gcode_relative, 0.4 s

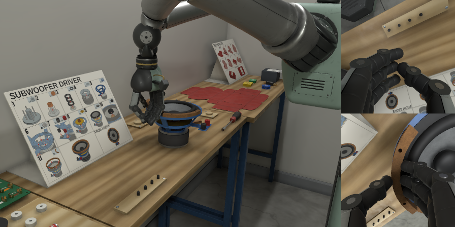R 590 76 1023, -2 -3 -100, -66 -75 4, 9, tips 0 -17 145, 23 12 147, 0 10 147, -23 13 147. L 465 299 1054, -1 1 -100, 50 86 0, 0, tips 0 8 144, 23 -2 145, 0 -7 148, -23 -2 145. Base. Camera -15 1076 1380, 43 -84 -32, -88 -47 3

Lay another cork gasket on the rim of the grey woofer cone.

T1 G91 G1 X-0.3 Y-0.9 Z-8.0 A0.0 B0.0 C0.0 S0.0
